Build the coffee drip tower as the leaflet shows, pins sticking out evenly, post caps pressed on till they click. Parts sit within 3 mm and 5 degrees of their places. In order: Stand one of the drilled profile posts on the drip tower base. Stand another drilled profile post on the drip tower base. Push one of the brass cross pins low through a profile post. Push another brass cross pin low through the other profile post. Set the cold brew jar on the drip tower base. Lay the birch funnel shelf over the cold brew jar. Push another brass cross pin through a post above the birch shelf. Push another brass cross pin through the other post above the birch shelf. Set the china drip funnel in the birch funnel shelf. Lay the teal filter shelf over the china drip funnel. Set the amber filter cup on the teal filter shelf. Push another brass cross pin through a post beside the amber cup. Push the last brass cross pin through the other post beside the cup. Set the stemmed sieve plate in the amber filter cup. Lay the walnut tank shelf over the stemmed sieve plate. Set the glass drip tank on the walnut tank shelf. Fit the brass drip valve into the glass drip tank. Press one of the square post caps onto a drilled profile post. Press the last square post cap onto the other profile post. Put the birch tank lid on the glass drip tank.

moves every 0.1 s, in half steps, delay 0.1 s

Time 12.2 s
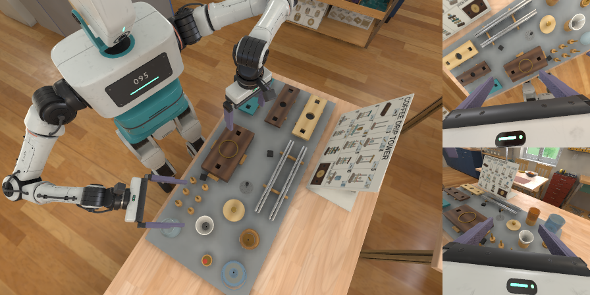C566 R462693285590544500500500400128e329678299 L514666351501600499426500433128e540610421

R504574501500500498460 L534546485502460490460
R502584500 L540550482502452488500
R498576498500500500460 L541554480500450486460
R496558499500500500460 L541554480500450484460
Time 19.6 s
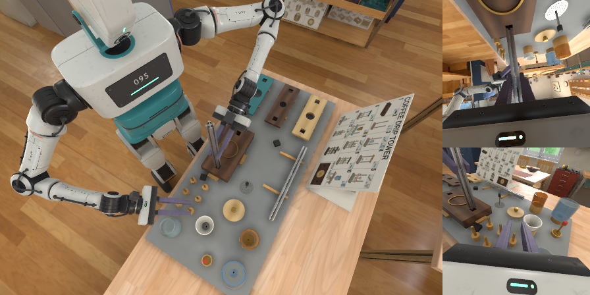C566 R462716285590543500501500400026e329683304 L485694327455542421587500450020e539644448

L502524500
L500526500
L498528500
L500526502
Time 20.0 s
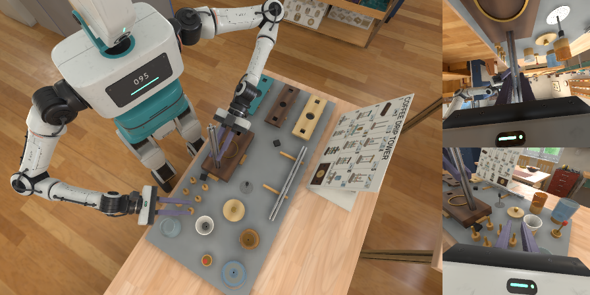C566 R462716285590543500501500400026e329683304 L485700327455542421587500450020e538647447

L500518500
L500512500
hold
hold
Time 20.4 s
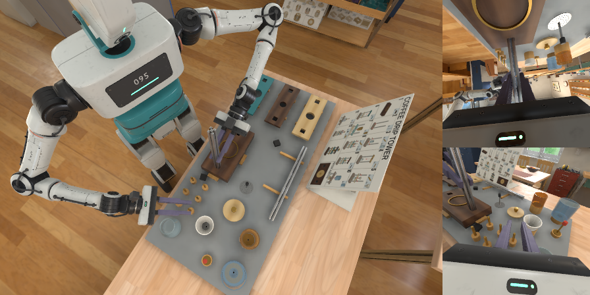C566 R462716285590543500501500400026e329683304 L485703327455542421587500450020e538649447

L500504500500500500524
hold
hold
hold
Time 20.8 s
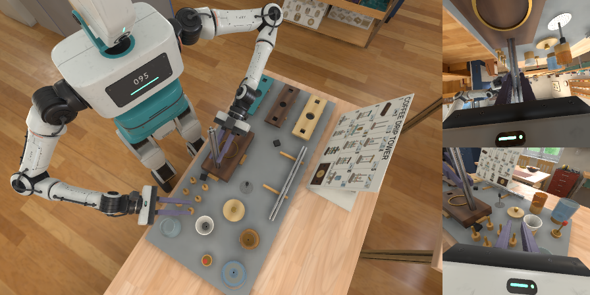C566 R462716285590543500501500400026e329683304 L485704327455542421587500450043e538649447

hold
hold
L501498504
L509488517
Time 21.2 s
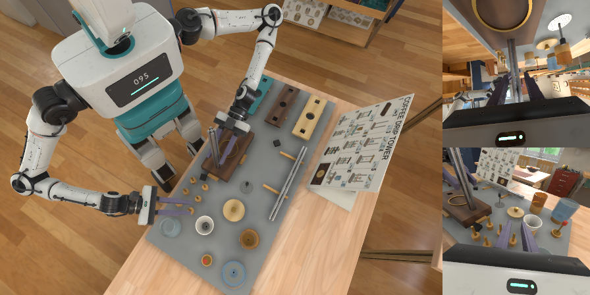C566 R462716285590543500501500400026e329683304 L485703328455542421587500450044e538649448

L519480534
L526482539504500497500
L533490534507502495500
L552502525518504487500
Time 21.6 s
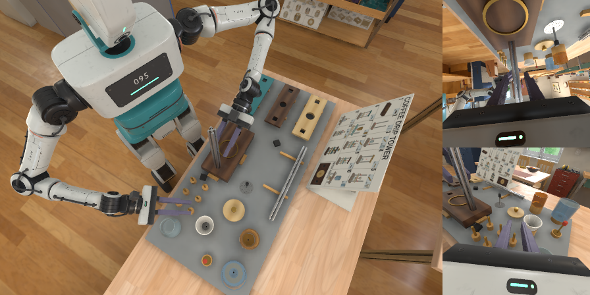C566 R462716286590543500501500400026e329683304 L491700335456545422587499450044e535645457

L574514521531504479500
L595520510539502474500
L607522498544502471500
L611524488546500469500
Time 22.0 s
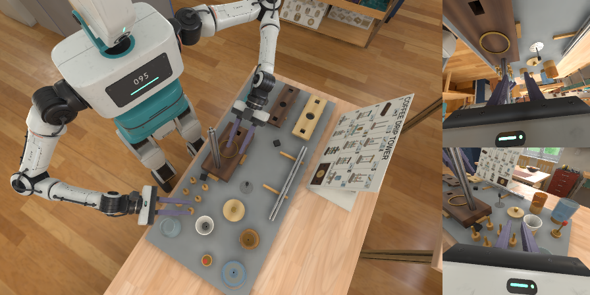C566 R462716286590543500501500400026e329683304 L510704337464571439585498447044e537642452

L610524480546500469500e532490402
L607528474548498471500e529484384
L605532468549498473500
L602536467549498473500
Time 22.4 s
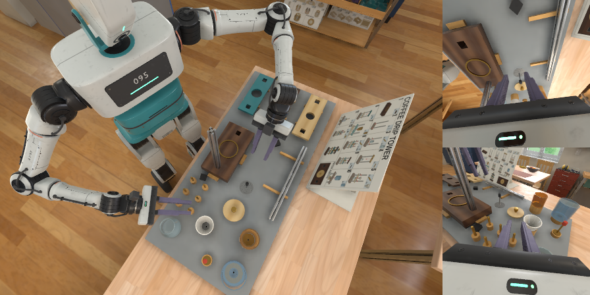C566 R462716286590543500501500400026e329683304 L534710332482593469585499447044e543640428

L599540469546498471500
L591544472545496473500
L583546476543496474500
L572544479539498476500
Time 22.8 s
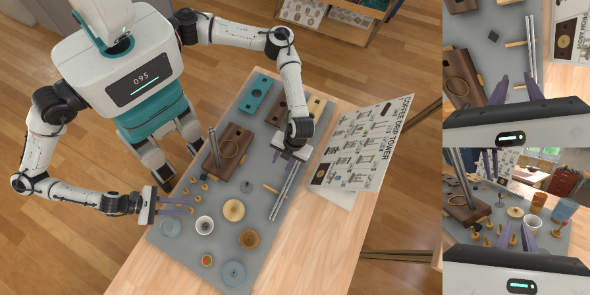C566 R462716285590543500500500400026e329683304 L554719326501600502586500449044e539640397

L558540483532498481500
L539532488522498485500
L523522495513500490500
L514514496507502493500
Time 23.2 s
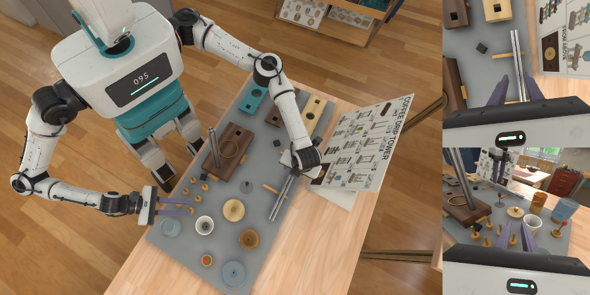C566 R462716285590543500501500400026e329683304 L563725324511597520587501451044e529644378

L508510497503502495500
L504506497
hold
hold
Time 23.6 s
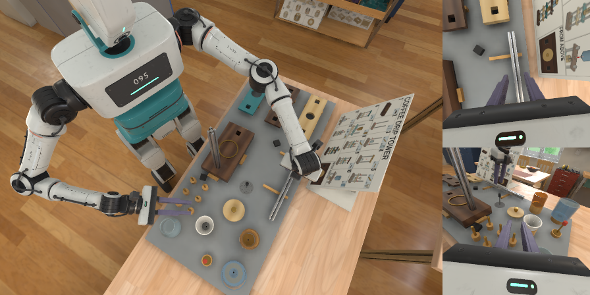C566 R462716285590543500501500400026e329683304 L565726323513597522587500450044e527645376

L502522498502500498500
L504540497
L502546498
L502538498
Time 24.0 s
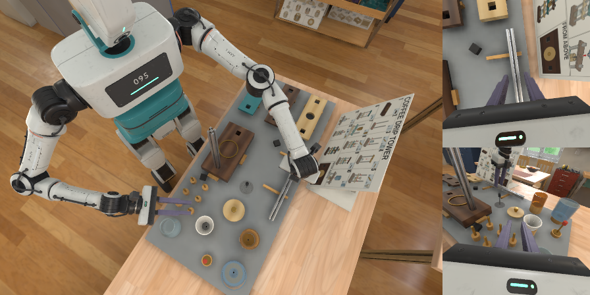C566 R462716285590543500501500400026e329683304 L565733323513596523587500450044e523649373

L500528500
L500518500
hold
hold
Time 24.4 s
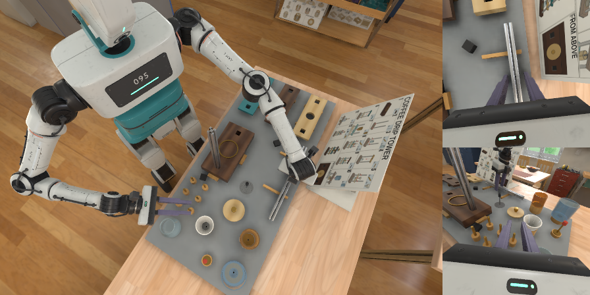C566 R462716285590543500501500400026e329683304 L565737323514596523587500450044e521651371

hold
L502500500500500500460
L500500500500500500460
L498500498500500500460
L500500500500500500471
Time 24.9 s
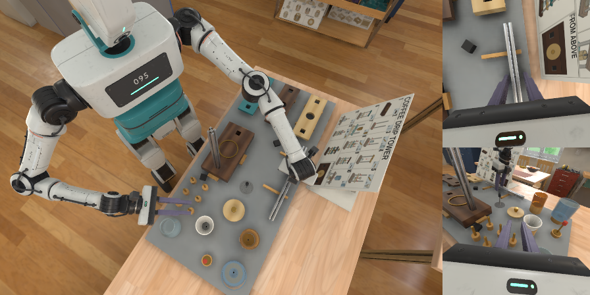C566 R462716285590543500501500400026e329683304 L565737323514596523587499450020e521651371

hold
hold
L498492502
L494476503496500503500
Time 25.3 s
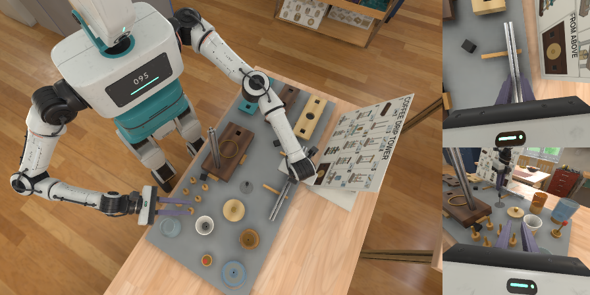C566 R462716285590543500501500400026e329683304 L565737323514596523587500450020e522651372

L487462508489500508500
L476458514482500513500
L465456521474500518500
L451446527467500523500
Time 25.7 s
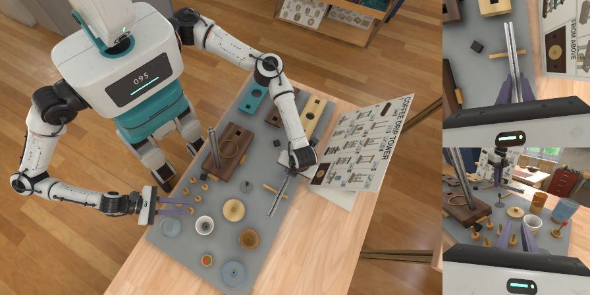C566 R462716285590543500501500400026e329683304 L560729326506599510586500450020e535644389

L442436531462500528500
L436430534458500530500
L436426534456500531500
L437426536456500529500
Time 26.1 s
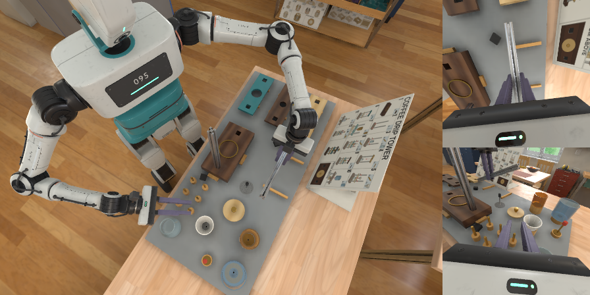C566 R462716286590543501501500400026e329683304 L547714333486597479586502449020e543641421

L437426538456502529500
L437428538456502529500
L437430540456500529500
L434436546456500529500
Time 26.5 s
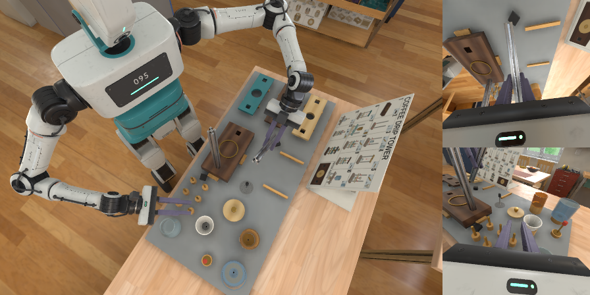C566 R462716285590543501501500400026e329683304 L533698342467580449586502448020e539640449

L433442550454500529500
L431450555453498527500
L432460561455498525500
Re500500500 L431478565457498525500e434468576
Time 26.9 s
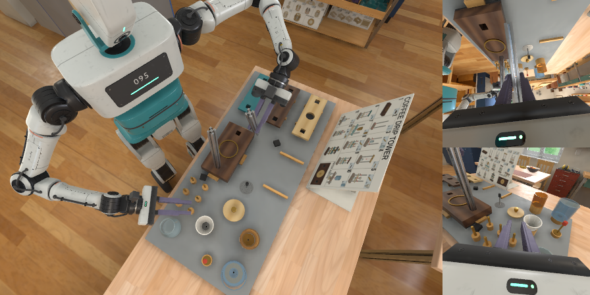C566 R462716286590543501501500400026e329683304 L518688355455550426586501448020e525633473

L439494564461496522500
L458510547472496514500
L476526530483498509500
L488528514
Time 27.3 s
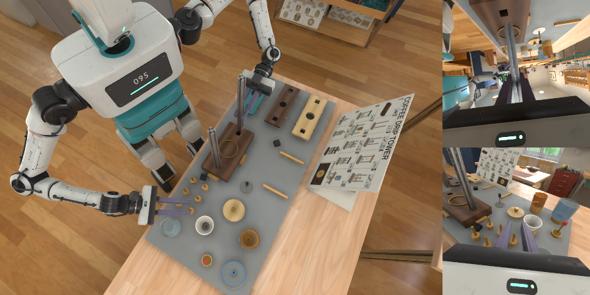C566 R462716286590543500501500400026e329683304 L508689365453527416587500451020e517631481

L495522505
L498516500
L500510500500500500500
hold
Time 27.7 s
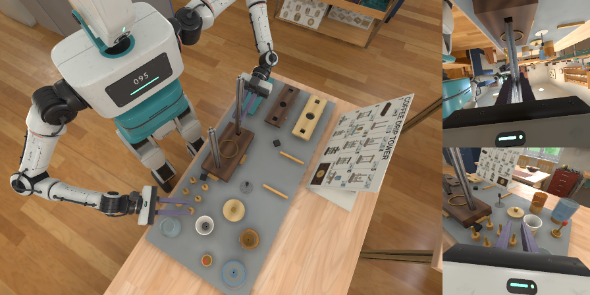C566 R462716285590543500501500400026e329683304 L507693366452526416587500450020e519632480

hold
hold
R498518500500502502500 L502510500
R498534500 L502520500
R498536500 L502524500500498500500
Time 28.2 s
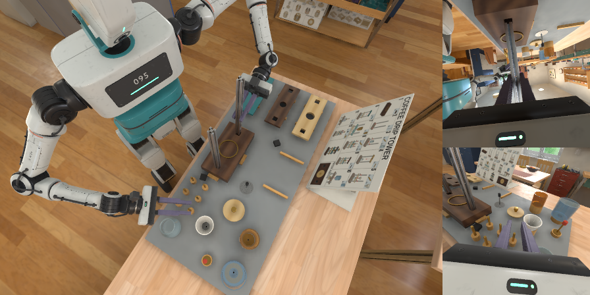C566 R462719286590544500500500400026e329684305 L507695366452526416587500450020e520632479

R500530502 L500526500
R500522500 L500528500
R500514500 L500526500
L500520500
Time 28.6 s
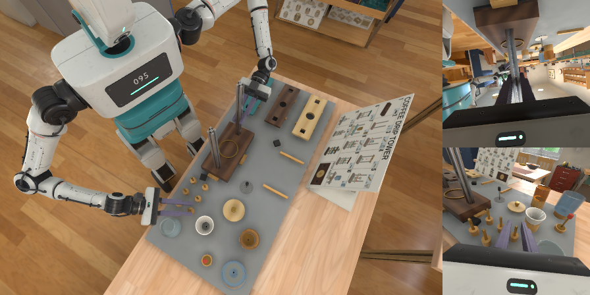C566 R462725286590544500500500400026e329685306 L507701366453526416587500451020e522634476

L500512500
L502506500
hold
hold
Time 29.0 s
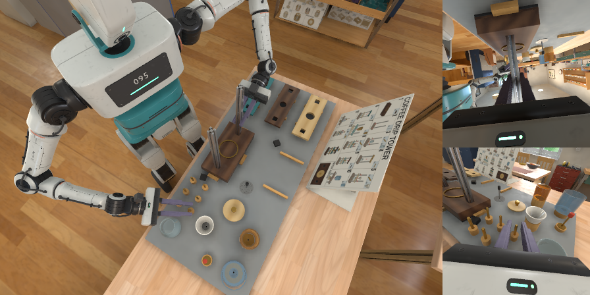C566 R462725286590544500500500400026e329685306 L507703366453526416587500451020e523635476

L500500500
hold
hold
hold
R500500500500500500474 L500500500500500500518
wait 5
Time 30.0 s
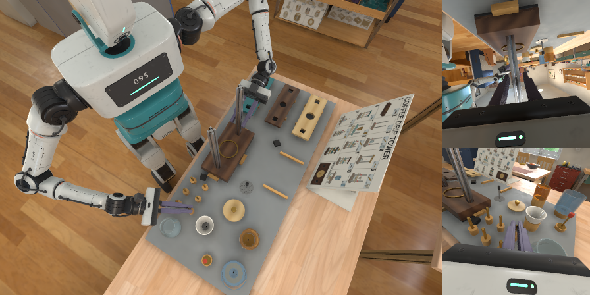C566 R462725286590544500500500400007e329685306 L507703366453527416587500451038e523635476

R500494500 L505498507
R500476500 L514494524
R499456504498498500500 L522490539502500500500
R498444516496494499500 L530492540504500499500
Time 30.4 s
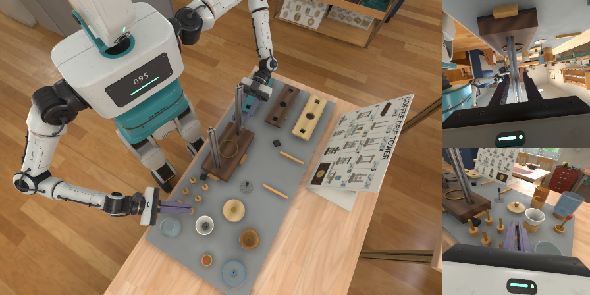C566 R462720286590544500500499400007e329684305 L510702370453527416587500451038e520633478

R499442536489488496500 L542502536510500497500
R499444563476480491500 L564514533521502489500
R503450587468474487500 L583526530532502483500
R511462600463470483500 L597532528538502480500
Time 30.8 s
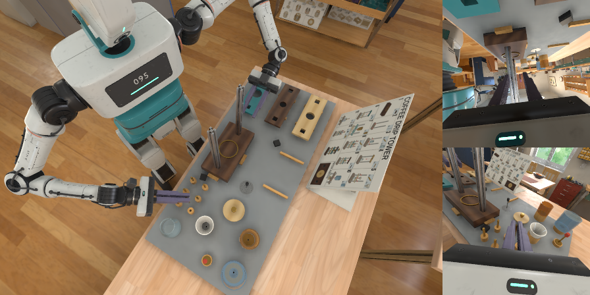C566 R462708299592540505513482402007e325680305 L524704378455543422587501451038e519631480

R517474603461470482500 L603534525541500480500
R521484602460470478500 L606534523543500477500
R523490602460472478500 L608534520543500475500
R527494601462472477500 L608534518541500476500
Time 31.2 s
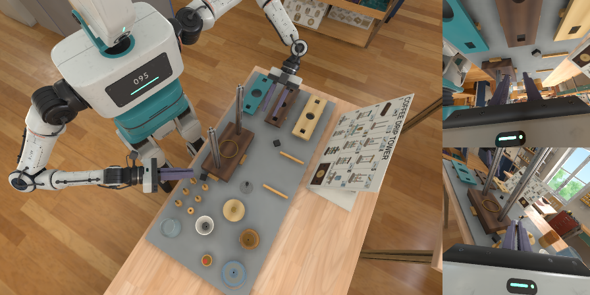C566 R466704321595528515528451418007e327685308 L547711383464572440587502450038e524633474

R529498601462472475500 L608534518539500476500
R531500599462472473500 L608532520539500476500
R532502596462474473500 L608530520537500478500
R536502594462474473500 L608530520535502479500
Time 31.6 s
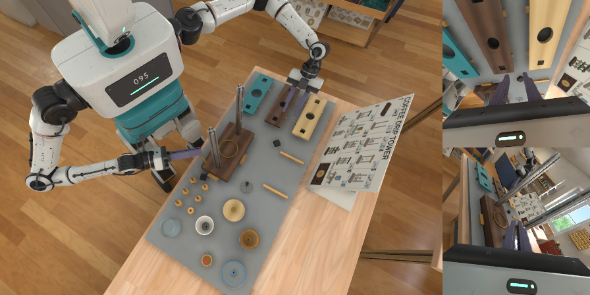C566 R473703343595516528530424443007e336692309 L571718388478590463587502451038e533639462

R538504593462474473500 L598528520533502479500e536516430
R540504593462474473500 L579524517528500482500
R544502591463476471500 L561518513520500485500
R547502588463476471500 L540514508513502490500
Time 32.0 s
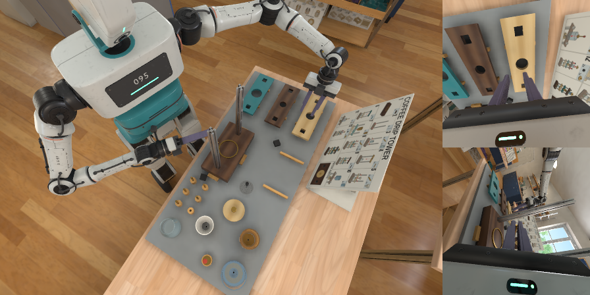C566 R483704364591506542519406473007e352698307 L589723391490598483587501451038e539643449

R546502580466476473500 L523508505507502495500
R540500565472480476500 L512506502
R535500547479486483500 L506504501502500498500
R526500528486492490500 L502502500
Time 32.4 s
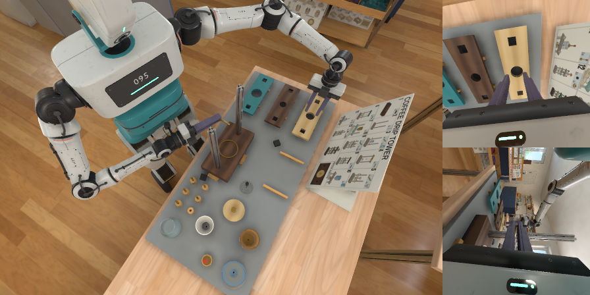C566 R492704379584500554503400496007e371700304 L593725392492599486587500451038e540643446

R518498513491494493500
R511498504
R508500499
R504500499500500500500
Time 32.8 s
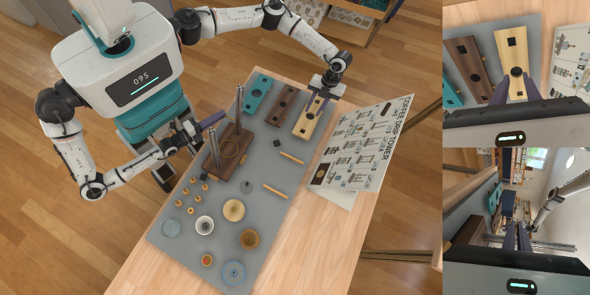C566 R495704381583500556500400500007e375699302 L593725392492599486587500451038e539643446

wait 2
L500500500500500500540
R504500497 L500500500500500500540
R507500495500502500500 L500500500500500500540
R509500495500504500500 L500500500500500500540
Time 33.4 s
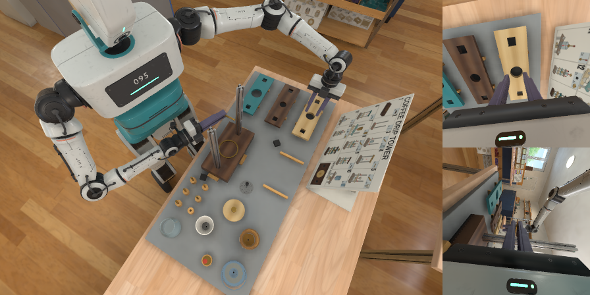C566 R495703380583500556500400500007e376699302 L593725392492599486587500451057e539643446

R511502494 L500500500500500500532
R511500494
R511500494 L500500500
R509500495
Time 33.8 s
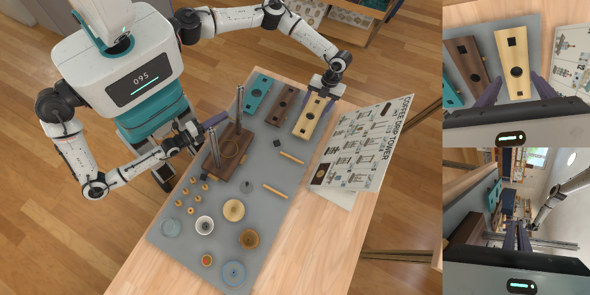C566 R498704379584500555500400500007e377699303 L593725392492599486587500451100e539643446

R509500495
R509500495
R509500495
R509500495
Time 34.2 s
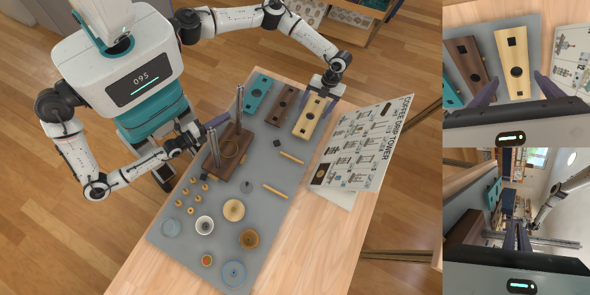C566 R500704378584500555500400500007e379698302 L593725392492599486587500451099e539643446

R509500495
R509500495
R509500495
R509500495
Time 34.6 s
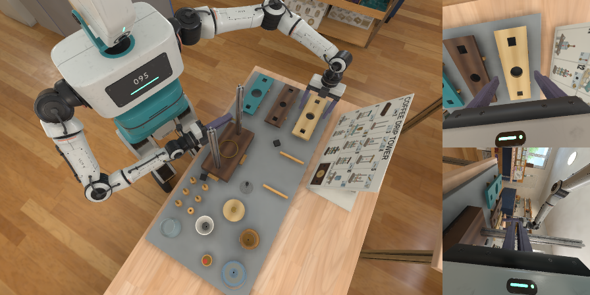C566 R502704377584500555500400500007e381697301 L593725392492599486587500451099e539643446

R509500495
R509500495
R509500495
R511500494
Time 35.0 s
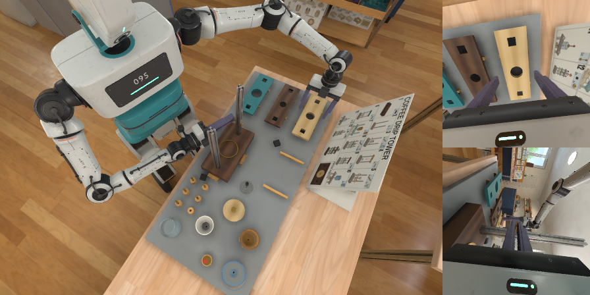C566 R504704375584500555500400500007e383696300 L593725392492599486587500451099e539643446

R511500494
R509500495
R508500497
R504500497
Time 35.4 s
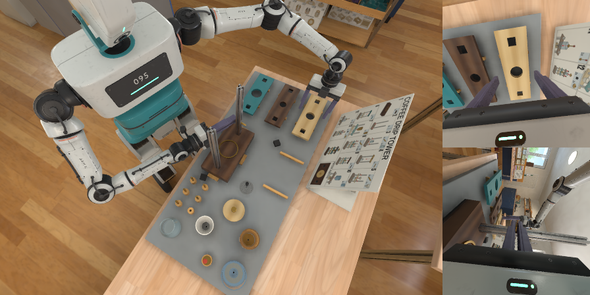C566 R506704374584500555500400500007e386695299 L593725392492599486587500451099e539643446

hold
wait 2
R500500500500500500519
hold
hold
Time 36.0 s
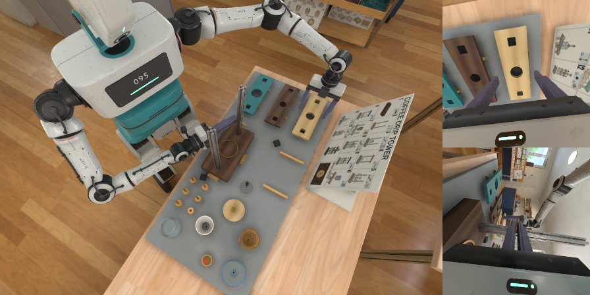C566 R506703374584500555500400500010e386695299 L593725392492599486587500451099e539643446

hold
R492500503
R474500514
R457498512501502504500
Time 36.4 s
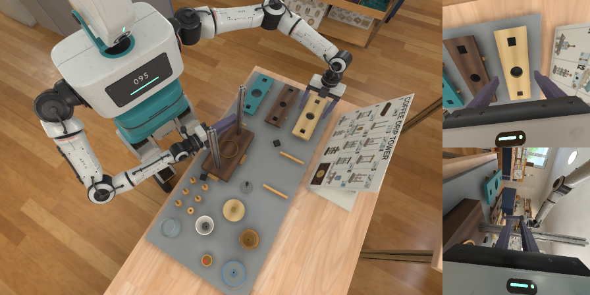C566 R505704375584500555500400500026e383696300 L593725392492599486587500451099e539643446

R452498493504502514500
R447500469510504527500
R438502447514506540500e432472464
R431504431517506548500e432452449
